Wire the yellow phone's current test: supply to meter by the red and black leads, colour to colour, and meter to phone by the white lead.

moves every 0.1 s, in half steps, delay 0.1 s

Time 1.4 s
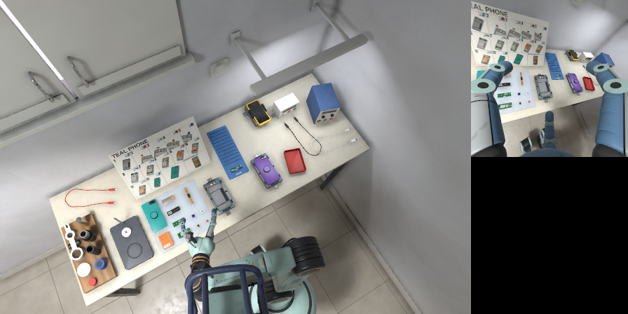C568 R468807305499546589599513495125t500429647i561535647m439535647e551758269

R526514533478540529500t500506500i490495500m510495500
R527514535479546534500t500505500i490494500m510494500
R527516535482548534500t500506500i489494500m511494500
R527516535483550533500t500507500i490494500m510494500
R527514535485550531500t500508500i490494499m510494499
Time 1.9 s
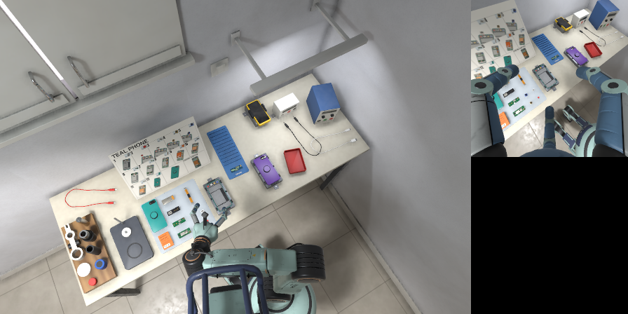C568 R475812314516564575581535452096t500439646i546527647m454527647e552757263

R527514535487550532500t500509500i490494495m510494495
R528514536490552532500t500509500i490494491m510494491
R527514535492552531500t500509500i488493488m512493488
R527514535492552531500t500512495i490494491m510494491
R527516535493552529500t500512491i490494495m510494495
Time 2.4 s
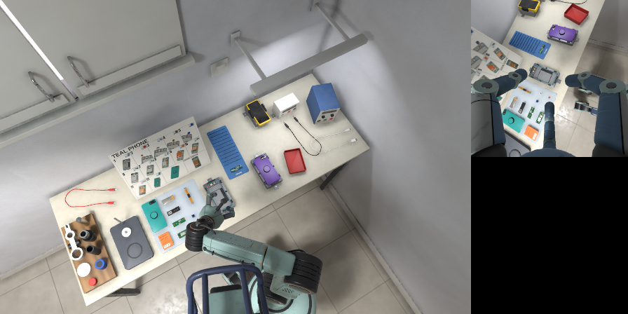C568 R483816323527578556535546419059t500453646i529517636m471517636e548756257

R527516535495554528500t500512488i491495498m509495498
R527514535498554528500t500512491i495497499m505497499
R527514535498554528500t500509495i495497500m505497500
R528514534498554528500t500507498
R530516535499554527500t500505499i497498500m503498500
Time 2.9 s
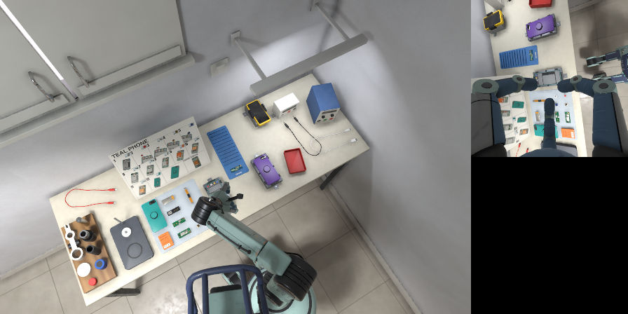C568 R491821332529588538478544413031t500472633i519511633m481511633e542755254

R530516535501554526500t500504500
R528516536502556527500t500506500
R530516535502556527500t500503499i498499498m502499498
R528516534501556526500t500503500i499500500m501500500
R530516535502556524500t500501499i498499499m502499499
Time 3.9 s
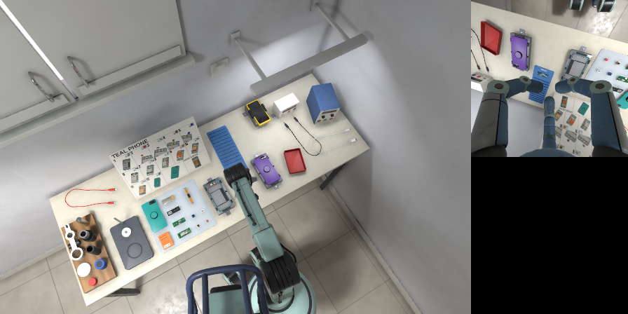C568 R506830351510598517402512486022t500481633i516509633m484509633e531756258

R531518534502556524500
R531516534502556524500
R531518537501554526500
R533518535501556526500
R533518535501556526500
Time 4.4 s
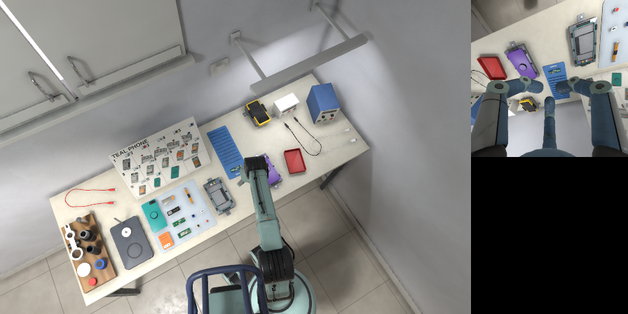C568 R515835361495598517408489538022t500481633i516510633m484510633e528756263

R533518535501556526500
R530518535501556526500
R530518535501554526500
R531518537499554527500
R533518535499554527500
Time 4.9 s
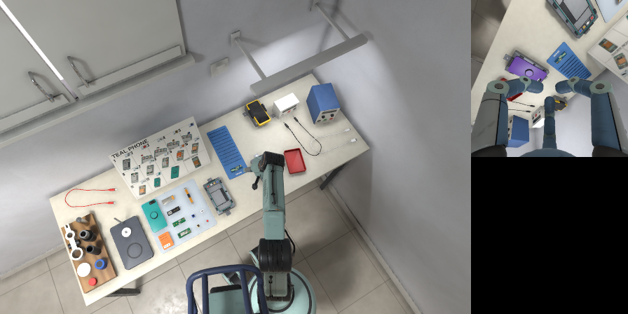C568 R523840370482596523445471578022t500481633i516510633m484510633e528758270

R533518535499556527500
R533520535499556527500
R531520537498554528500
R531520537498554528500
R531518537498552528500
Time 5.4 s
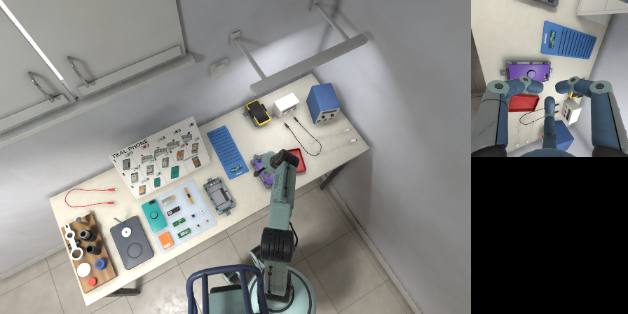C568 R531845380473590533500466594022t500481633i516510633m484510633e530759278

R529516531498548525500
R525514526498540523500
R518510521499530517500
R513508515498522513500
R506504508500512506500
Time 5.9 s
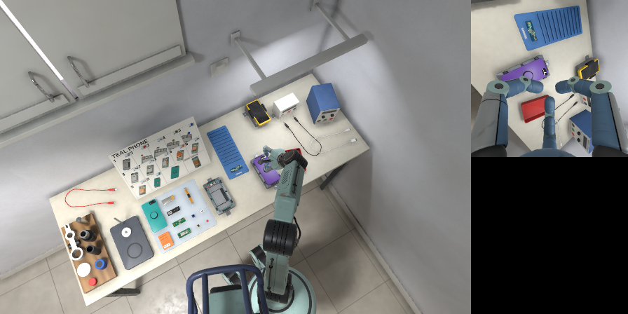C568 R538849388469586542541473587022t500481633i516510633m484510633e533761284

hold
R500500500
hold
hold
B500498500
B500494500
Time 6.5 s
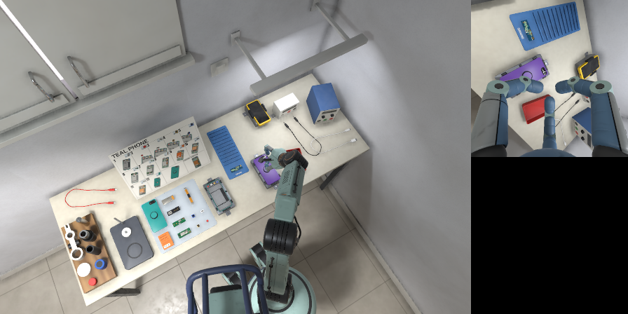C568 R538849389469585543545473585022t500481633i516510633m484510633e534762284

B500490500
B500486500
B501482500
B501479500
B501475500
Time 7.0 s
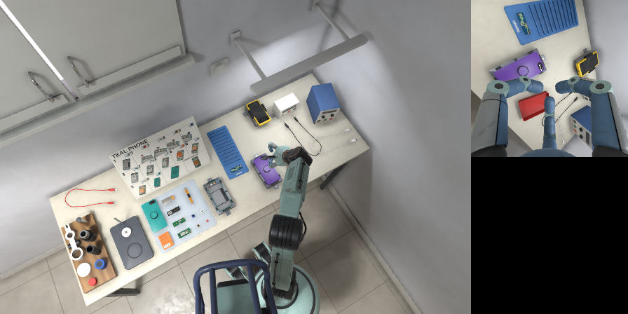C568 R544849393469585543545473585022t500481633i516510633m484510633e538762288

B500472500
B500469500
B501467500
B501465501
B501464501
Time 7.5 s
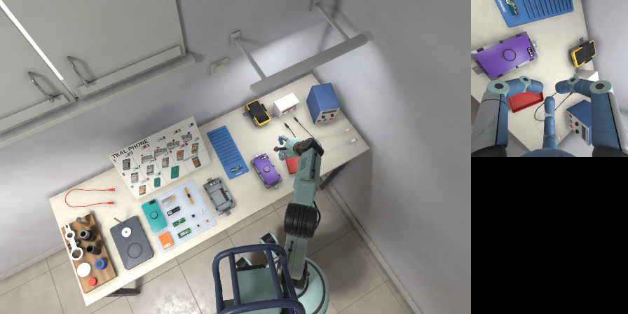C568 R557849403469585543545473585022t500481633i516510633m484510633e550762298

B501462500
B501461500
B501462500
B501462500
B501462500
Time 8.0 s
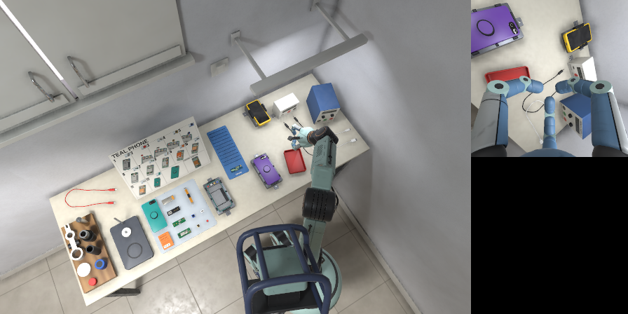C568 R573849416469585543545473585022t500481633i516510633m484510633e566762310

B501464500
B501465500
B501467500
B500469501
B500473501
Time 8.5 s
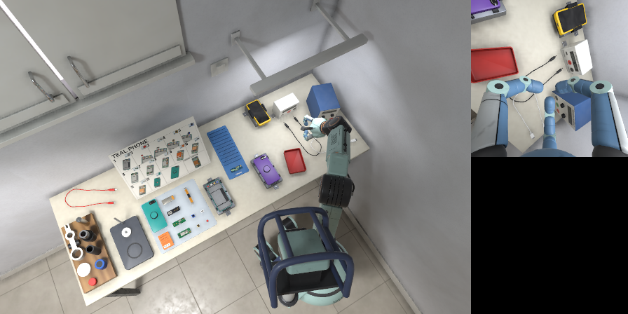C568 R587849428469585543545473585022t500481633i516510633m484510633e581762323

B501475500
B501479500
B500482500
B500486500
B500490500
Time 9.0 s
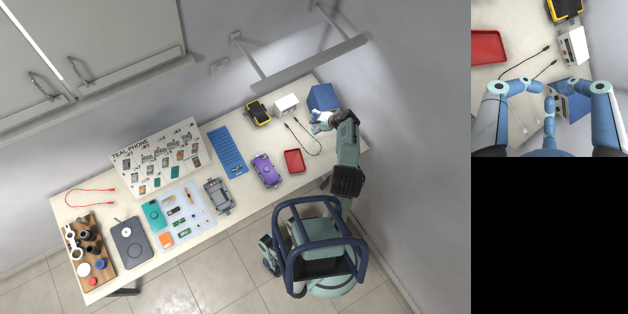C568 R597849436469585543544473586022t500481633i516510633m484510633e591762331

B500494500
hold
hold
hold
hold
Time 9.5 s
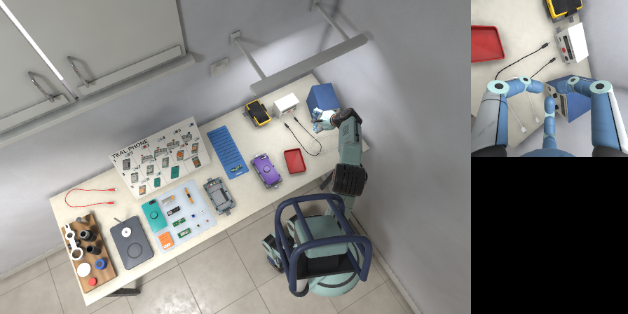C568 R598849437469585543544473586022t500481633i516510633m484510633e594762332

hold
R493518514501500502500
R486538530502500506500
R479560547504498507500
R474576559506500508500
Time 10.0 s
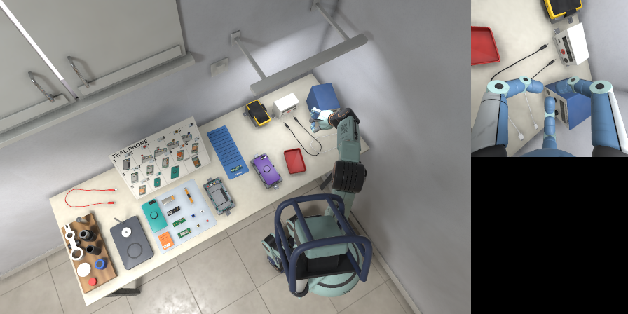C568 R596855441467584543545474585022t500481633i516510633m484510633e594763336

R470588567506502508500
R469594571508502506500
R469588568510502505500
R472576560510502502500
R478558545
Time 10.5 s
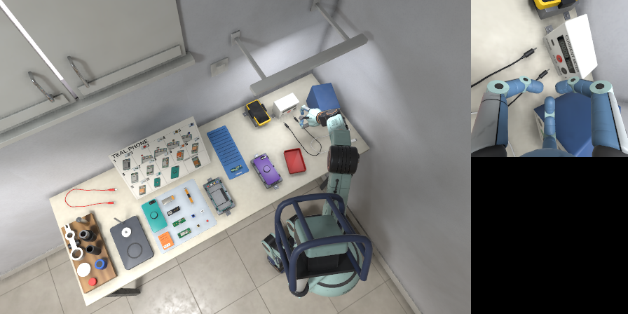C568 R588878459463579548547471583022t500481633i516510633m484510633e596775356

R486540530506502500500
R494520515
R498506504
hold
hold
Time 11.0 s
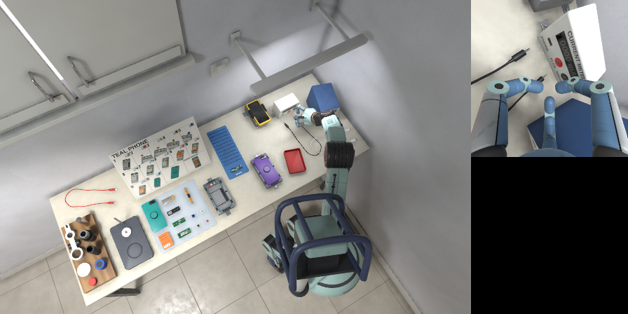C568 R585885464463578551548469582022t500481633i516510633m484510633e595782364

hold
R507510489500504500500
R513522481500506500500
R511534485499506498500
R503542495499506498500
R494540508
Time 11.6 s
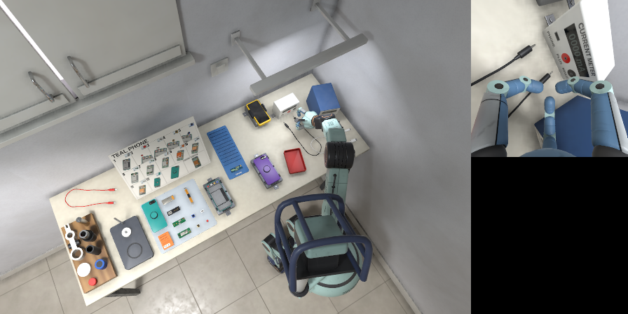C568 R587890461465578552551469580022t500481633i516510633m484510633e595782364

R489530517
R489524515
R494518508
hold
R501502502
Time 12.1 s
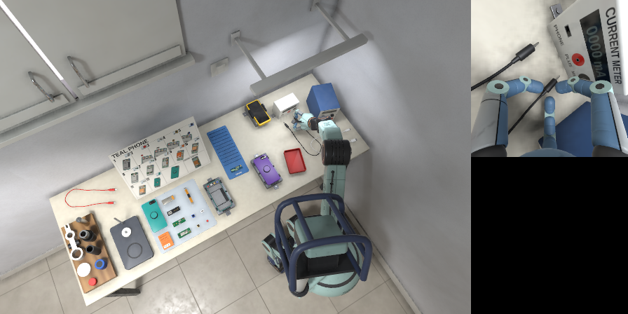C568 R585898464466578553552469580022t500481633i516510633m484510633e595787369

hold
hold
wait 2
R502504499501500502500
R502506499
R500508500
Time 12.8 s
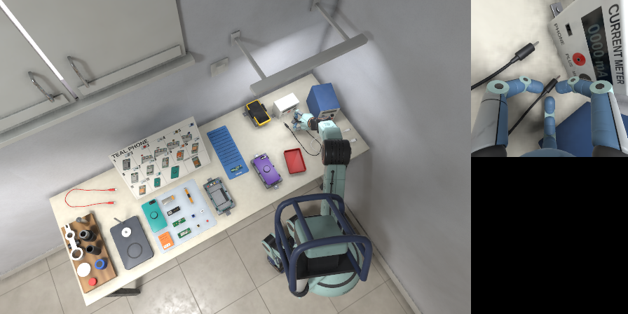C568 R585898464466578553552468580022t500481633i516510633m484510633e595788369

R499508498
R500500500
hold
hold
hold
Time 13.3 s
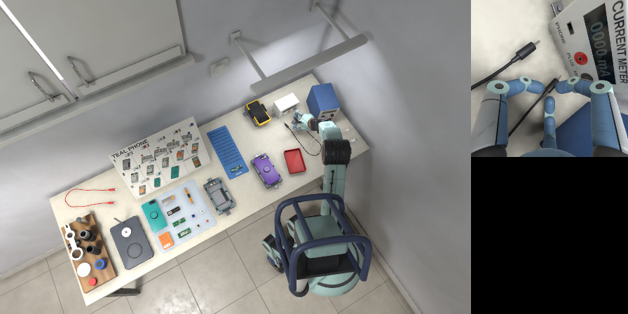C568 R585899464466578553552469579022t500481633i516510633m484510633e595788369

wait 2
R499504498t500505500i496497500m504497500
R497506497
R499506498t500505500i496497500m504497500
R500506500t500504501i495497500m505497500
R501506502t500504501i495497500m505497500
R501506502t500504501i495497500m505497500
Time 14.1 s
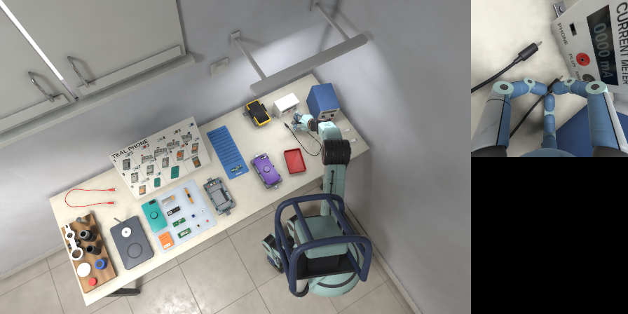C568 R585899463466578553552469580010t500488632i511506633m489506633e595788369

Rt500505500i495497500m502499500
R500506503t500501498i497499498m503498497
Rt500503496i495497496m505497495
R500504500
R500488500i497498498
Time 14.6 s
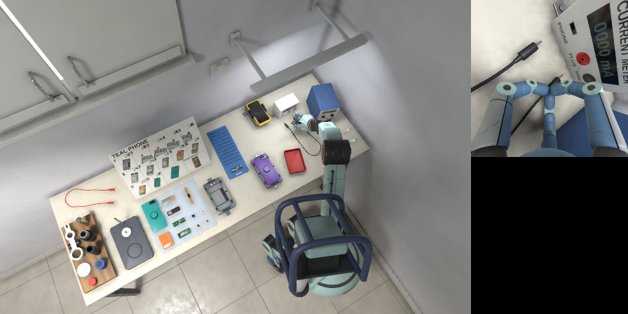C568 R585900464466577553552468579004t500490633i508504632m491505633e595788369

R500470500i497499499m505496496
R500460500t500502499i499500500m503497498
R500464500
R500480500
R500492500
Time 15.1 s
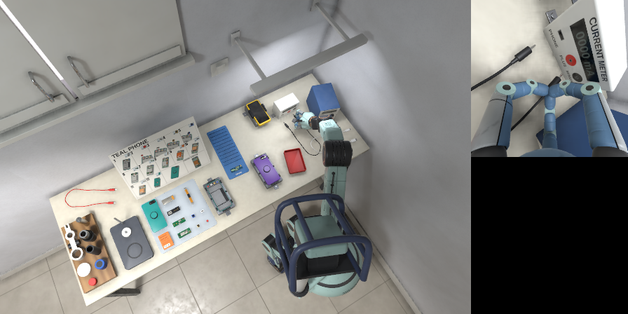C568 R585893463466578553552468579001t500490632i506503630m492506633e595785366

hold
hold
hold
R504484486498504494500
R508464469495508488500
R511442451496512483500
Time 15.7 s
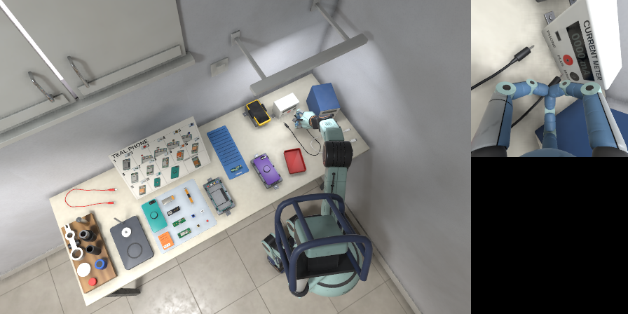C568 R586891463468578553552468579001t500490633i506503631m492506633e594783364

R515432440498516479500
R517424430502518475500m504497497
R519426429508518475500t500503498i498499499
R524434432513518478500t500504498m505496496
R531448440516518481500
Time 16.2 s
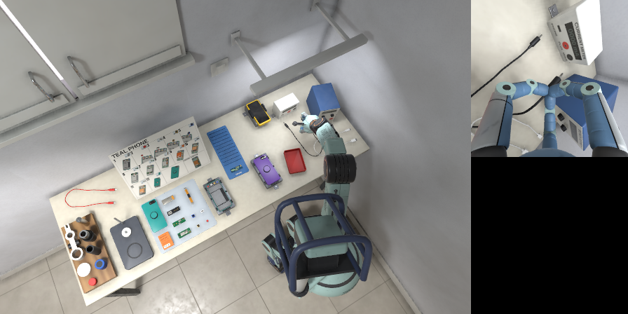C568 R590873447491582557556457571001t500490633i506503630m492506633e589767342

R538472452523516483500
R544498465524514485500i497499499
R550526481516512491500
R556548498506512500500t500503498i499499500m504497497
R557564509498512507500
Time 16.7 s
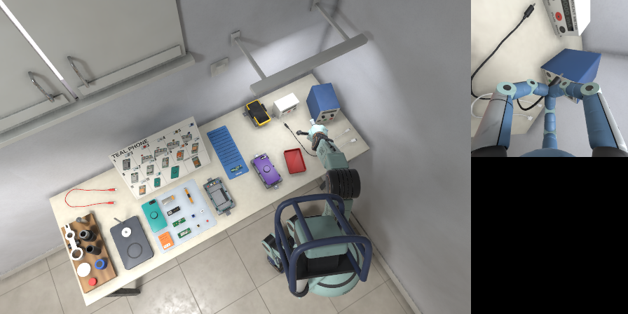C568 R601867436511570571557438553001t500490633i505503631m492506633e588761329

R555568516496510508500
R552568519499510511500
R545564519502508512500
R531554524502504509500
R515538530501502507500
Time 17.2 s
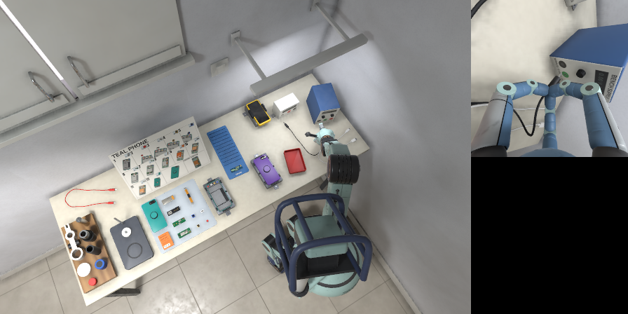C568 R615884440511572569567443548001t500490633i506503631m492506633e593769346

R503524529
R498514525
R496508514
R498502504
hold
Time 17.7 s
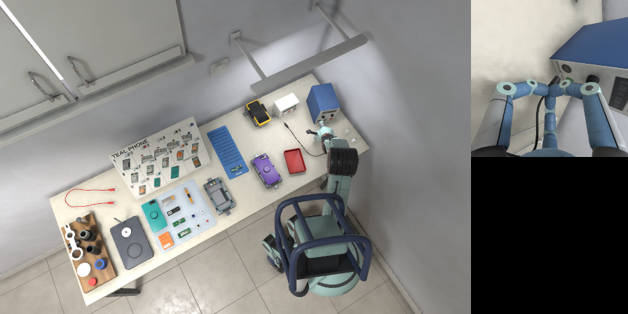C568 R616891446509572569569445547001t500490633i506503631m492506633e595774354

hold
hold
hold
R497498505503502500500
R495498510504502499500
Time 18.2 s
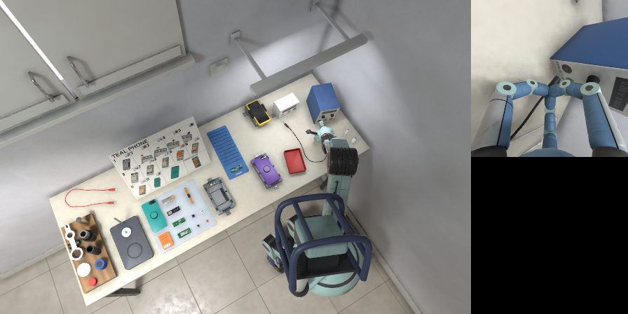C568 R616891446509572569569445547001t500490633i506503631m492506633e595774354

R495498510504502499500
R496498508506502500500
R498500507
R502502506
R505502506
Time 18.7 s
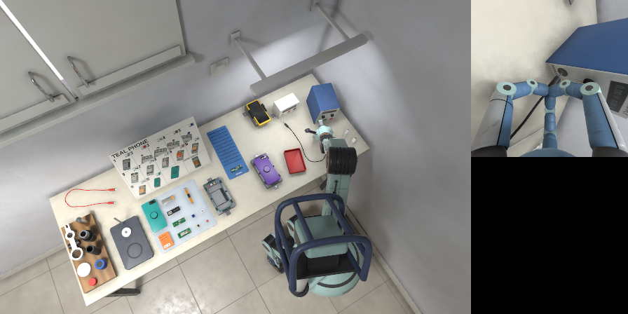C568 R615891448511569572570443544001t500490633i506503631m492506633e594775356

R504502505
R500502506
R496500508
hold
hold
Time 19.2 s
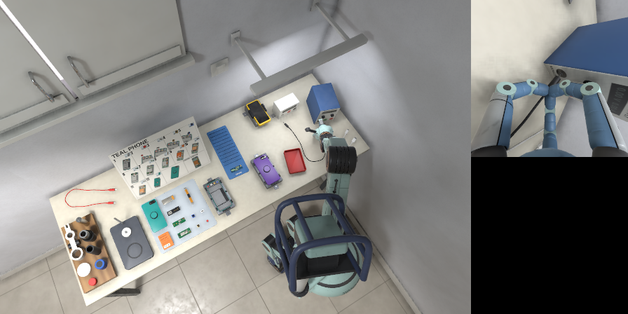C568 R616891450511569572570443544001t500490633i506503631m492506633e595776357

hold
hold
hold
R500500503510498502500
R500502503519494504500
R500504503525494505500i498499499m504496497
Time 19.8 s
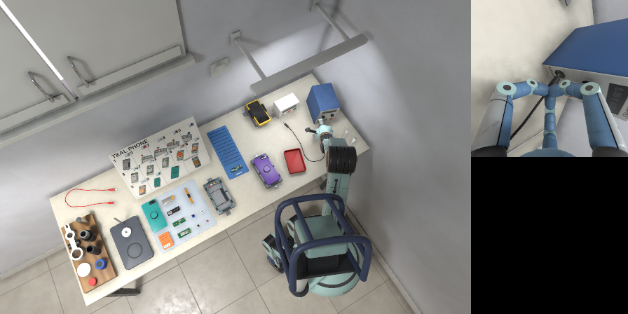C568 R616891450509565575570442542001t500490633i506503631m492506633e595776357

R500502503525494505500
R501500504525492505500
R501502504522492505500m505496497
R500502506515496503500i497499498m506496496
R498500510t500504498
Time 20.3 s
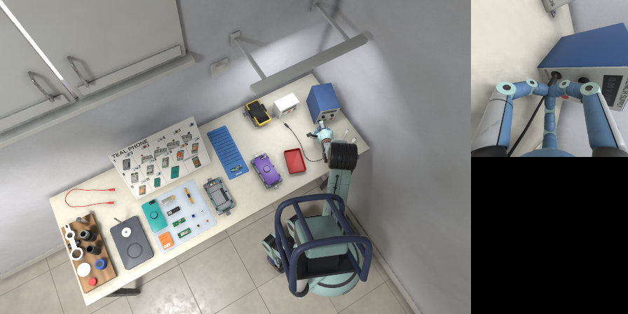C568 R616891451502548587570437533001t500490633i505503631m492506633e598780362

R498498513
R496500511
R498500513
R497500515
R497500515
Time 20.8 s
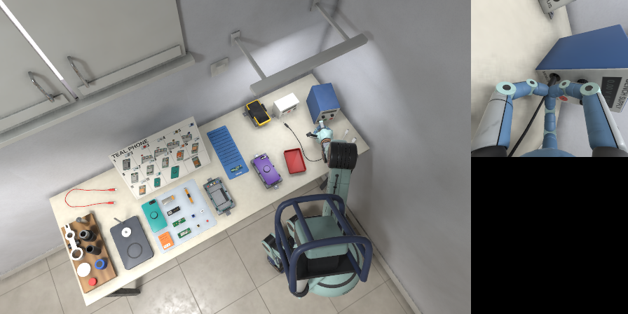C568 R615891452502547588570437533001t500490632i505503631m492506633e598782363

R496500517
hold
R497500515
hold
hold
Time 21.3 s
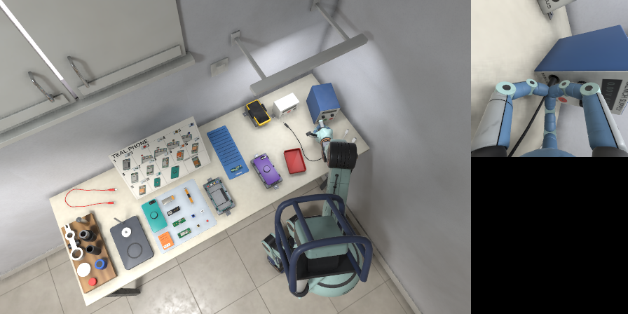C568 R615891453502547588570437533001t500490632i505503631m491506633e598782364

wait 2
R500500506
R500500500
R502502496
R502502496
R502500496t500503498i499499499m504496497
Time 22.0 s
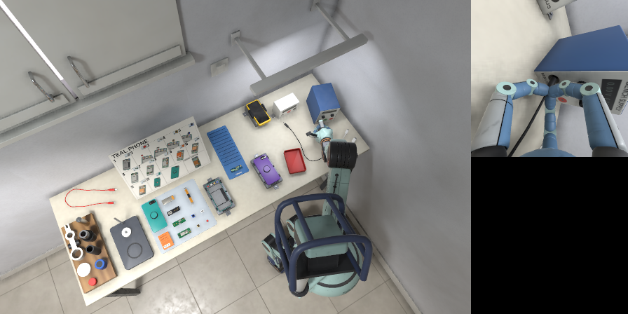C568 R615891453501547588570437532001t500490633i505503631m492506633e598782364

hold
R500500497t500503498i499500500
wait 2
Rt500500499i501501500m501498498
R500500494t500495500i507504501m495501499
R500498494t500491500i510506501m492503499
R500496494t500492500i509505501m491504500
